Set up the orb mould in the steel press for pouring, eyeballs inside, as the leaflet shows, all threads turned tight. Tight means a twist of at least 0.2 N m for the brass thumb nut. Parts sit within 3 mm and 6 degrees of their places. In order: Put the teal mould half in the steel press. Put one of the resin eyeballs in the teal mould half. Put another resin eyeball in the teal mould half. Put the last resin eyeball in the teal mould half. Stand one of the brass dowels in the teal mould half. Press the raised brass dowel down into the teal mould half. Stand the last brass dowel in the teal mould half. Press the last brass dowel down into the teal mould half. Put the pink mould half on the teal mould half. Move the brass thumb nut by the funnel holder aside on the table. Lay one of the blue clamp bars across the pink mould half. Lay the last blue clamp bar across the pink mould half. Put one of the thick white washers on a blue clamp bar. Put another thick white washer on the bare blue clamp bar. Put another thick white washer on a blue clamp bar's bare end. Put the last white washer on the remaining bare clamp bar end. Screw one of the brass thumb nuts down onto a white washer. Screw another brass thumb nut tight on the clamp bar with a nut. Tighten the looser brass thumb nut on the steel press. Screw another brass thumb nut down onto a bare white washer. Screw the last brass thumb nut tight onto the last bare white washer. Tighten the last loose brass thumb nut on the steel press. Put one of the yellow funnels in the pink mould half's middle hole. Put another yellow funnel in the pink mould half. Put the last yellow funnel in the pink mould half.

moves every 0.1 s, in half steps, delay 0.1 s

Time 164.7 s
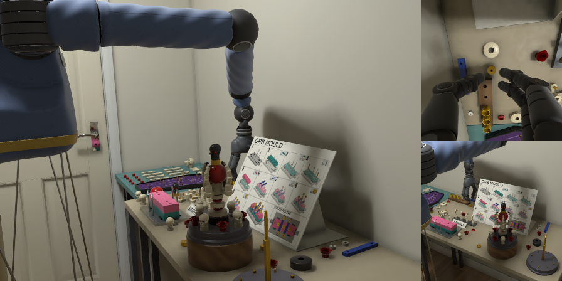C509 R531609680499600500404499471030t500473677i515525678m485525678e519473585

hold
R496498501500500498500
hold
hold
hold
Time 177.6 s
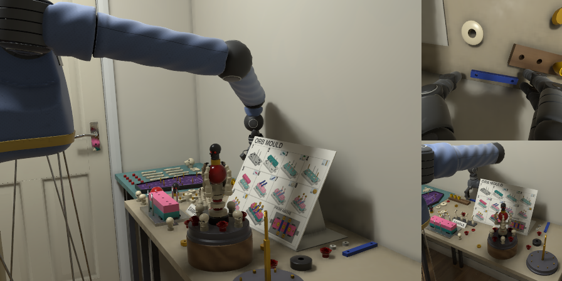C509 R548616687510599505449501586128t500424677i515574678m485574678e516495585

R486498496500500500500
R483496493
R483492493
hold
hold
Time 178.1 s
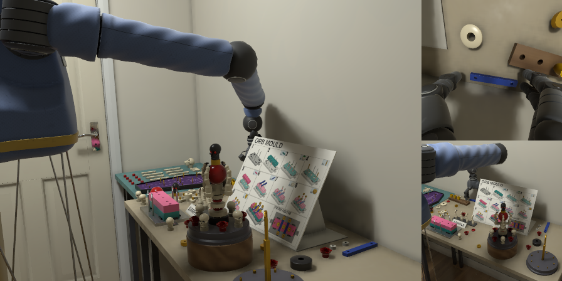C509 R546617686510599505449501586128t500424677i515574678m485574678e517494582

hold
R498498502
Re498488512
Re499468518
Re498456524
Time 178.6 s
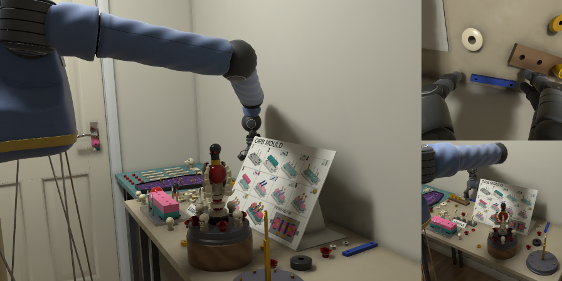C509 R545617686510599505449501586128t500424677i515574678m485574678e518493582

Re496454526
Re494452527
Re491450529
Re491458533
Re489460533
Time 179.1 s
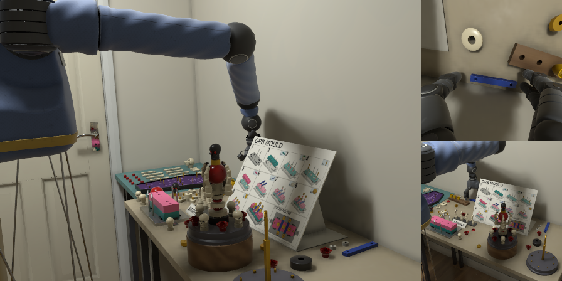C509 R545616686510599505449501586129t500424677i515575678m485574678e517477589

Re490468529
hold
hold
R496498499
hold
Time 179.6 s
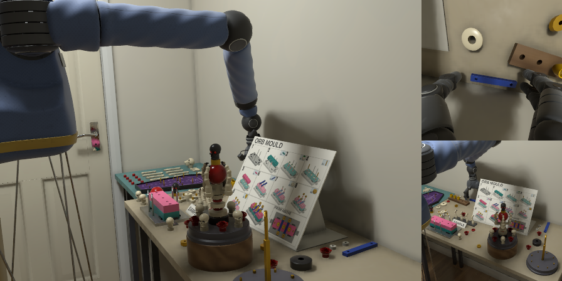C509 R545616686510599505449501586129t500424677i515575678m485574678e516472592

hold
R499498504
R503500509
R506500513500502502500
R506500513
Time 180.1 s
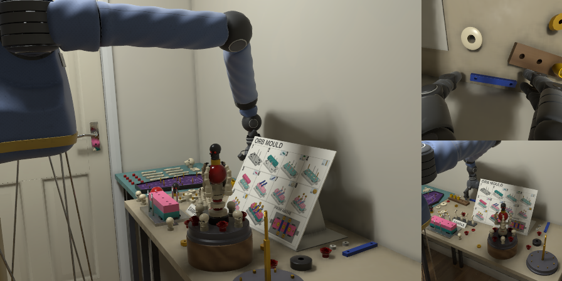C509 R546617686510599505449501586129t500424677i515575678m485574678e515472592

R506498511
R503500509
R501500506502500500500
R499504504
R500506502500500500500
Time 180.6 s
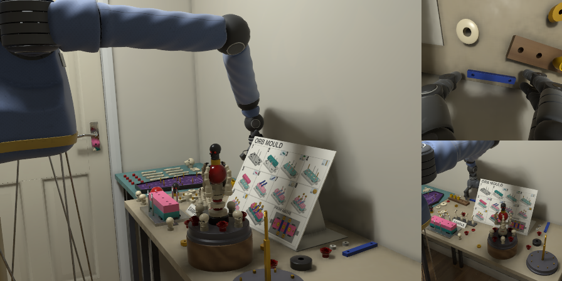C509 R547617689509599505450500587129t500424677i515575678m485574678e514474595

R498510502
R498510502e492512513
R498510500
R496506499
R496504499
